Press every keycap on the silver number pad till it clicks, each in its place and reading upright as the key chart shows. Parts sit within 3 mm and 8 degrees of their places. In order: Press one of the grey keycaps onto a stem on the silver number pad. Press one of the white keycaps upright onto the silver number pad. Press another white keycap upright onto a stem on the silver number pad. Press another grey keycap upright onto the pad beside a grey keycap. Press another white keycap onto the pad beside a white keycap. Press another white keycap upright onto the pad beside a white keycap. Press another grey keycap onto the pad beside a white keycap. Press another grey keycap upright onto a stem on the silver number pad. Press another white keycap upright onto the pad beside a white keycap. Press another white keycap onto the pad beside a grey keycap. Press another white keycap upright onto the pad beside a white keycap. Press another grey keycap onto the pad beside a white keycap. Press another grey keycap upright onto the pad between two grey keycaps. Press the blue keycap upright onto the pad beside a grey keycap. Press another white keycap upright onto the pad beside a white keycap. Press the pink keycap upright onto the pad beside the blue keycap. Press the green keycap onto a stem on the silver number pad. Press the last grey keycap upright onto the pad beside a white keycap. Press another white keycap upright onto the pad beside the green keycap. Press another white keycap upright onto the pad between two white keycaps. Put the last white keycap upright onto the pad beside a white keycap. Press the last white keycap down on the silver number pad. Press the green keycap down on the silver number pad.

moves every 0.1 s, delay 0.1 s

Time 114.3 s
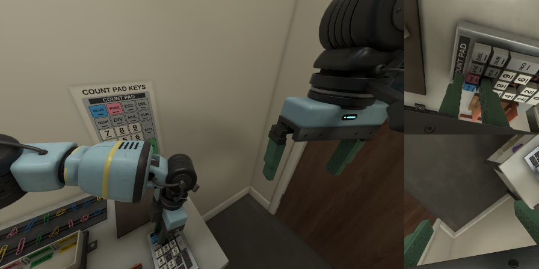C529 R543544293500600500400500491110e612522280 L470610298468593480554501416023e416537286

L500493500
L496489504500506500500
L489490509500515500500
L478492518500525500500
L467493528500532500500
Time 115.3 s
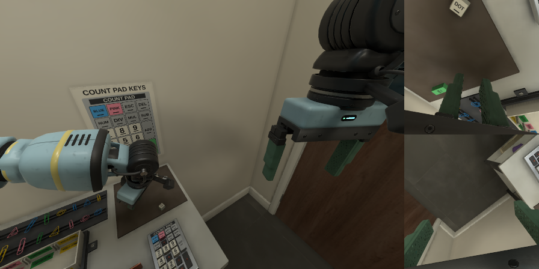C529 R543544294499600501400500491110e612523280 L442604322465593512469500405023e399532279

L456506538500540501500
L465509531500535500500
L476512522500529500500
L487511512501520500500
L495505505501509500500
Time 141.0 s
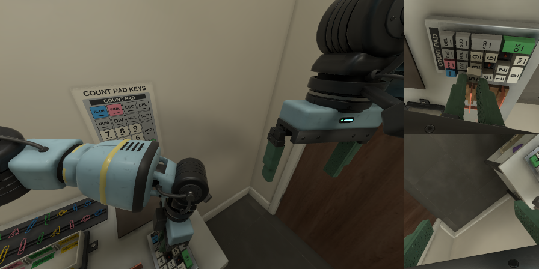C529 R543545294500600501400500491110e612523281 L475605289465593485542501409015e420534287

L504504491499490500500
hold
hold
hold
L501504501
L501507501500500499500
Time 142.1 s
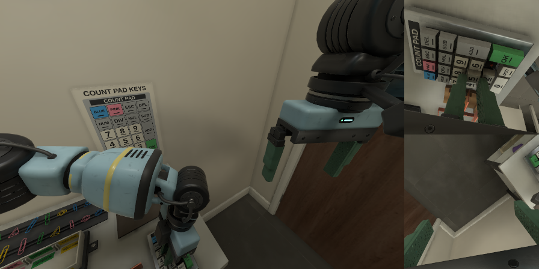C529 R543545294500600501400500491110e612523280 L477609286469593480554500416015e420538288

hold
hold
L500501500501499500500
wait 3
L499499500499501501500
hold
hold
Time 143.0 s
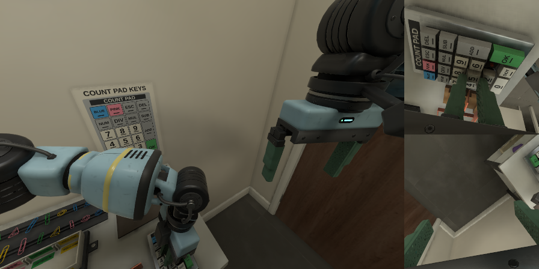C529 R543545294500600501400500491110e612523281 L477609286468593480554500416015e420538288

hold
L500500500500500500515
L500500500500500500504
hold
hold
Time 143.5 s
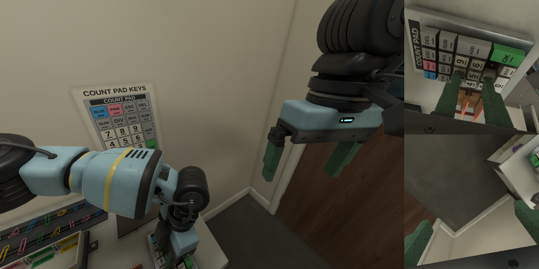C529 R543545294500600501400500491110e612523281 L477609286468593480554500416029e420538288

hold
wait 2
L500498500
L501497499
L504497493500499499500
L506499489
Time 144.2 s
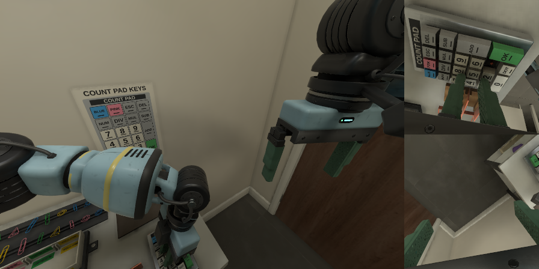C529 R543545294500600501400500491110e612523280 L477608285468593480554500416019e420537288

L505503492500500500500
L502507497
hold
L500503500
hold
hold
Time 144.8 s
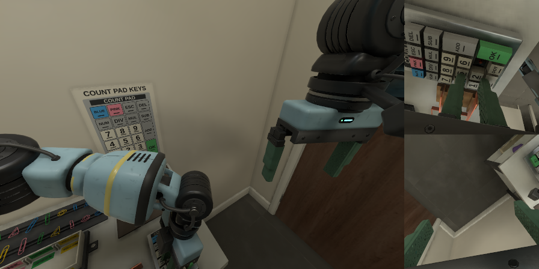C529 R543545294500600501400500491110e612523281 L479610282468593479554500416019e422538288

L500497500
L499493501500501500500
L496491507500507500500
L492492516500514500500
L487493529500520500500e496493498
L481495541500524500500e492492497
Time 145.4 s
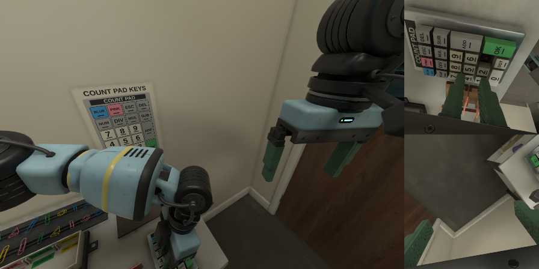C529 R543545294500600501400500491110e612523281 L477606286467593483545500411019e421536288

L476496552500527500500
L473497560500529500500
L470499565500531500500
L468500570501533500500
L467501572501533500500e489502497
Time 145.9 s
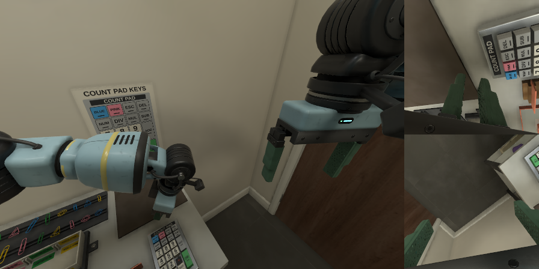C529 R543545294500600501400500491110e612523281 L464605315463593501495499400019e415535286

L468502571500533500500e492503498
L470503568500533500500e495506500
L473505563501531500500
L476507555501529500500
L481508546501526500500
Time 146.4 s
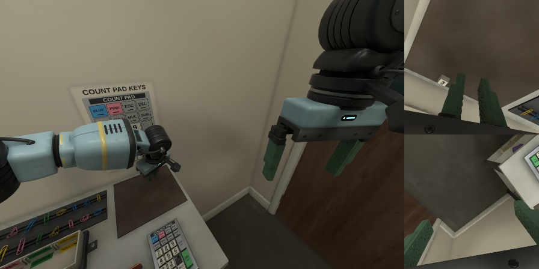C529 R543544293500600500400500491110e612523280 L448605352470593522439499421019e412537285

L487510534501522500500
L493511522501518500500
L497507510501511500500
L499502503
hold
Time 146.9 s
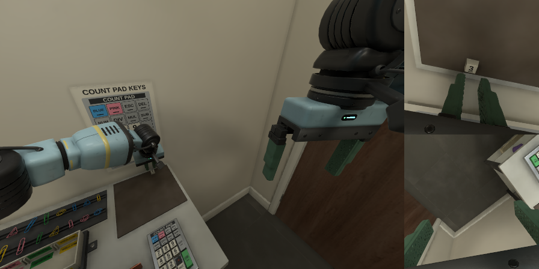C529 R543544293500600501400500491110e612522280 L441609368480593532415499448019e412543286

hold
hold
hold
L502505501500500500503
L503510502
L502512501
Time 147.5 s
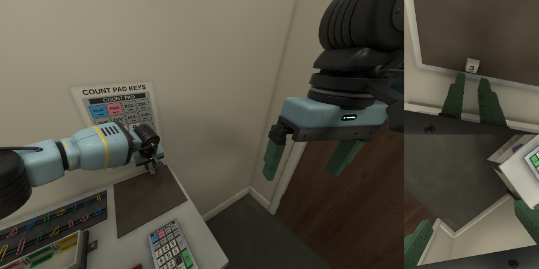C529 R543544293500600501400500491110e612523280 L442610368480593532415500448022e412543286

L501509500
L500504500
hold
hold
L500500500500500499490
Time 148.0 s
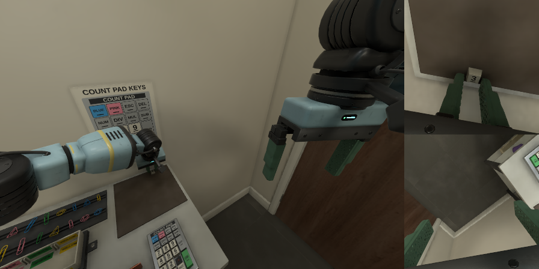C529 R543544293500600501400500491110e612523280 L442614368480593532415500448022e413546286

hold
hold
hold
L500497500
L500492500500501500500
L500489498500496500500
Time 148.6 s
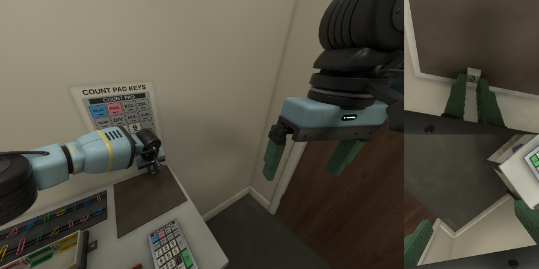C529 R543544293500600501400500491110e612523280 L442613368481593532415500448015e413545286

L502489494500486500500
L505490487500477500500
L508491480500472500500
L512492473500468500500
L515492467500464500500
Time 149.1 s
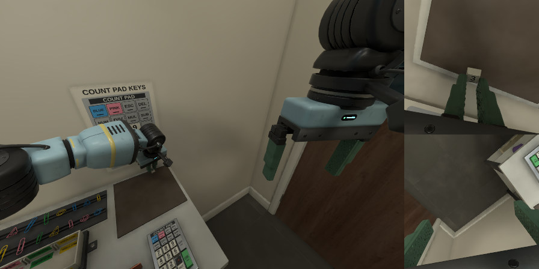C529 R543544293500600500400500491110e612523280 L444608363473593525434501425015e415542287

L518493461499460500500e513491502
L521494456499458500500
L523495453500455500500
L525497450500453500500
L526496448499452500500e503493500
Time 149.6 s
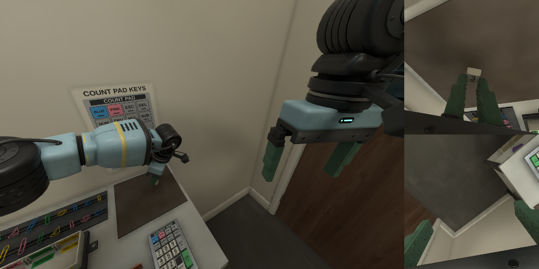C529 R543545294500600500400500491110e612523281 L454605341463593499503501400015e420539288

L528496446499452500500e498489498
L529497446500452500500e493491498
L528499448499452499500e487497497
L528499450499452499500e483498496
L527501452499454499500e481499495
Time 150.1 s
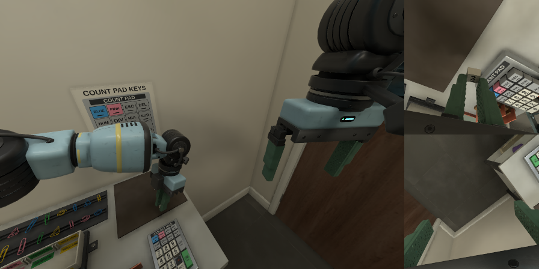C529 R543544294499600501400499491110e612523281 L469603313477593471580501440015e418535287

L527501456499456499500e478503494
L525502461499458499500
L521503467500461499500
L518503473500465499500
L514504479499469499500
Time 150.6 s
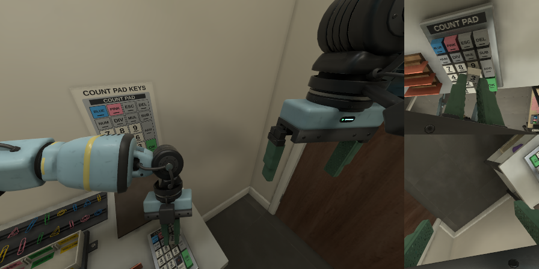C529 R543544294499600501400500491110e612523280 L482604290505593464599500516015e408535283

L510505487499474499500
L506504493500482499500
L503502497500492499500
hold
hold
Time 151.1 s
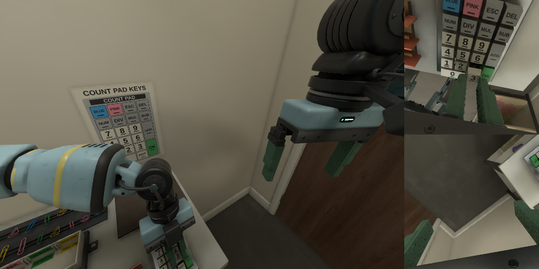C529 R543545294499600501400500491110e612523281 L486606283520593468585500553015e403534281

L500500500500500500500
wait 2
L499503501
L499506501500501501500
L499507500
L500506500
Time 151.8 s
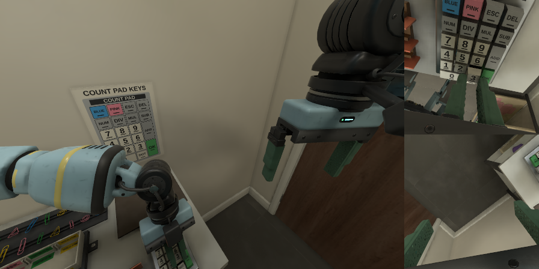C529 R543545294500600501400500491110e612523281 L486607284520593468585500553015e403535281

L500504500
hold
hold
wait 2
L501500500
hold
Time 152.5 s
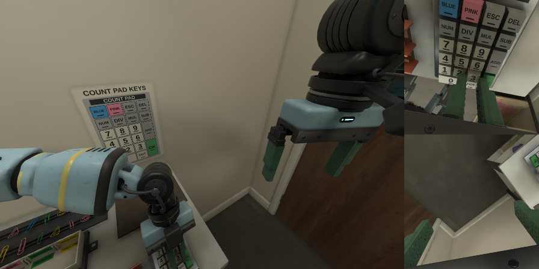C529 R543545294500600501400500491110e612523280 L486609284519593468585500552015e403536282

hold
hold
L500500500500500499504
hold
hold
hold
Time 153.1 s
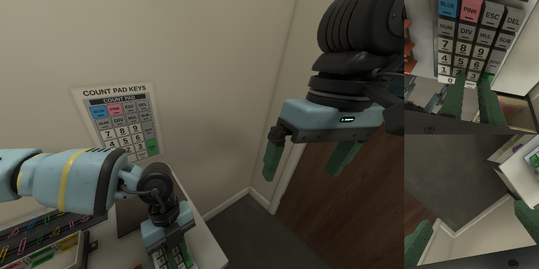C529 R543545294500600501400500491110e612523280 L486609284520593468585500552019e403536282

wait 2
L500498500
L501496501
L506497504
L511500506
L509504504
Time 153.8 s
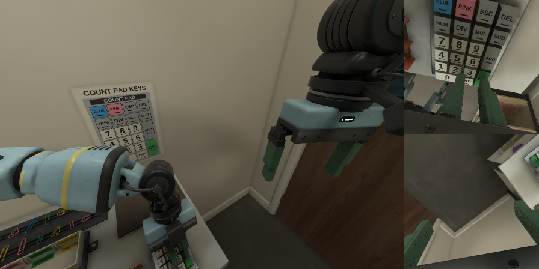C529 R543544294500600501400500491110e612523281 L488608285520593468585499552019e404536282

L503506501
hold
L499502500
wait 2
L499497500
L499493500
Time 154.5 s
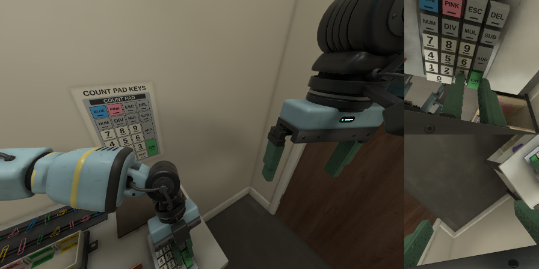C529 R543545294500600501400500491110e612523281 L490609285520593468585499552019e406537283

L500493500
hold
hold
hold
L492482507503500502540e496483495
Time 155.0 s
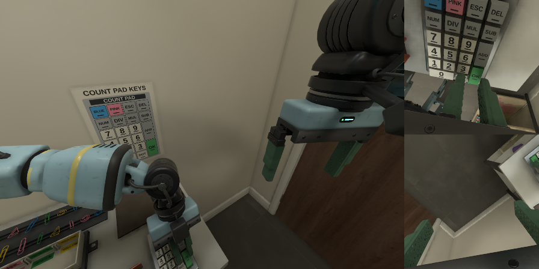C529 R543545294500600501400500491110e612523280 L489607285520593468585500552019e406536283

L483463515505500503540
L474452524507500504540
L469452527507500505540
L472460525507500505540
L479472519506500504540
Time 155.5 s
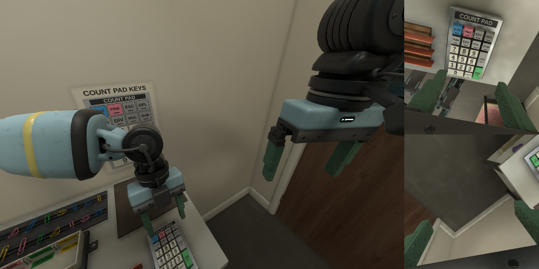C529 R543544294499600501400500491110e612523280 L478586296514597479585499553073e401524277

L489486510503500503529
L496495503501500501500
hold
hold
hold
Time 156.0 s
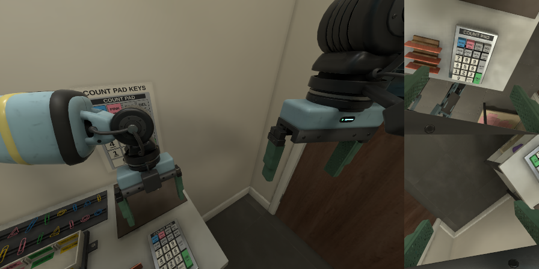C529 R543544294500600501400500491110e612523280 L473581300511598483585500553110e398520274

hold
hold
hold
hold
hold
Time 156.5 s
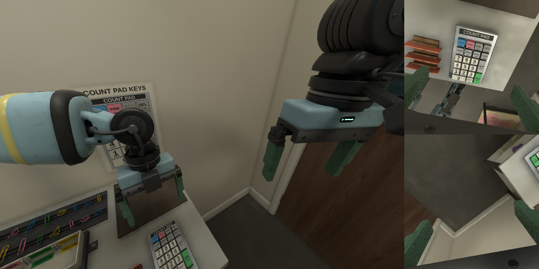C529 R543544294500600501400500491110e612523280 L473581300511598483585500552110e398520274

hold
hold
hold
hold
hold
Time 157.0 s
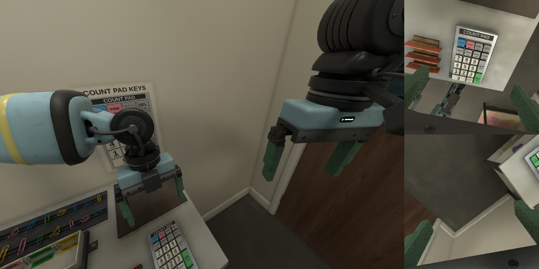C529 R543544294500600501400500491110e612523280 L473581300511598483585500553110e398520274

done
